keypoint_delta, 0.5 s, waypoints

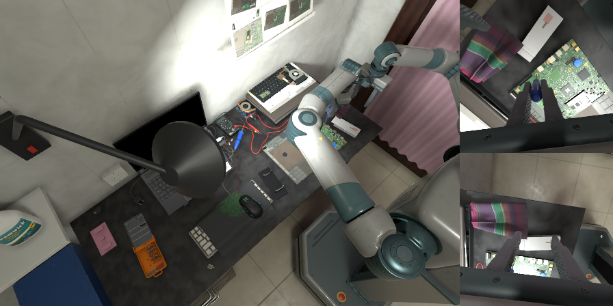R 545 984 785, 0 100 0, 64 0 -77, 60. L 409 1016 742, 0 100 0, 9 0 -100, 19. Base. Camera 1131, -5 88 47, 100 5 0

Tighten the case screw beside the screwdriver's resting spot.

R500500500 L499500500515500537484500468 B500500500
